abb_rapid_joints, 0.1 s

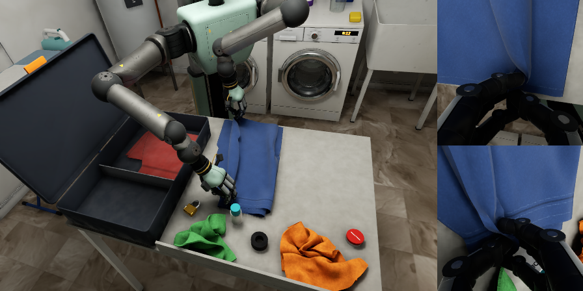R joints 95 63 -113 97 -40 5 82, 621 -309 41, 38 35 -86, 63 58 52, 0, tips 0 -6 143, 23 -4 143, 0 10 149, -23 -11 140. L joints 110 -14 -103 122 -74 7 -93, 281 -61 80, 12 11 -99, -73 -67 -16, 0, tips 0 8 144, 23 6 142, 0 -9 149, -23 8 142. Torso joints 680. Base. Camera 1138 -539 853, -66 28 -70, 48 87 -10
T_ROB_R: MoveAbsJ [95.4,62.5,-113.5,96.6,-40.2,4.7,82.3], vmax, fine, tool0;
T_ROB_R: g_MoveTo 0.0;
T_ROB_R: Set_thumb [0.0,-6.1,142.7];
T_ROB_R: Set_index [23.0,-4.5,143.0];
T_ROB_R: Set_middle [0.0,10.3,149.5];
T_ROB_R: Set_ring [-23.0,-10.9,140.4];
T_ROB_L: MoveAbsJ [110.0,-13.7,-103.0,122.3,-74.3,6.9,-93.2], vmax, fine, tool0;
T_ROB_L: g_MoveTo 0.0;
T_ROB_L: Set_thumb [0.0,8.1,143.9];
T_ROB_L: Set_index [23.0,6.0,142.5];
T_ROB_L: Set_middle [0.0,-9.5,149.1];
T_ROB_L: Set_ring [-23.0,7.6,142.1];
Set_torso [680.2];
Set_base [0.0,0.0,0.0];

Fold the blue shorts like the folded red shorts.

T_ROB_R: MoveAbsJ [92.8,65.3,-113.2,97.8,-34.6,4.5,80.2], vmax, fine, tool0;
T_ROB_R: Set_thumb [0.0,13.3,130.9];
T_ROB_R: Set_index [23.0,-9.4,140.1];
T_ROB_R: Set_middle [0.0,-12.5,139.3];
T_ROB_R: Set_ring [-23.0,-10.8,139.8];
T_ROB_L: MoveAbsJ [108.3,-18.2,-105.3,120.6,-74.2,4.3,-91.1], vmax, fine, tool0;
T_ROB_L: Set_thumb [0.0,-14.6,130.2];
T_ROB_L: Set_index [23.0,10.0,139.8];
T_ROB_L: Set_middle [0.0,12.4,139.2];
T_ROB_L: Set_ring [-23.0,10.7,140.3];
Set_base [0.1,0.1,0.0];
